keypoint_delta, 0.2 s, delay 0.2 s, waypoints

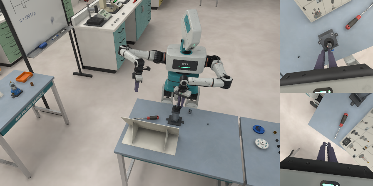R -60 1088 1299, -13 99 -3, 21 0 -98, 9. L 300 1185 1201, 0 100 0, -83 0 55, 14. Base. Camera 1348, -2 65 76, 100 3 0

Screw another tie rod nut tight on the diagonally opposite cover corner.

R501500499501500492497500509 L498500501509500488491500513 B500500500
